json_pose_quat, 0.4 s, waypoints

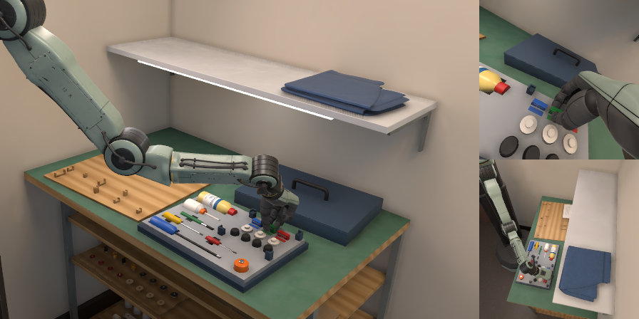R 722 44 854, -11 12 -99, 74 67 0, 8, tips 20 43 148, 31 69 150, 8 70 150, -13 52 67. Base. Camera 467 -1253 1625, 11 91 -40, 99 -9 6
{"arm": {"position": [0.722, 0.044, 0.854], "rotation": [0.075, -0.406, -0.910, -0.031], "gripper": 0.008, "thumb": [0.020, 0.043, 0.148], "index": [0.031, 0.069, 0.150], "middle": [0.008, 0.070, 0.150], "ring": [-0.013, 0.052, 0.067]}, "base": [0.000, 0.000, 0.000]}

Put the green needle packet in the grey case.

{"arm": {"position": [0.723, 0.045, 0.852], "gripper": 0.010, "thumb": [0.020, 0.042, 0.148], "index": [0.031, 0.070, 0.150], "middle": [0.008, 0.071, 0.150]}}
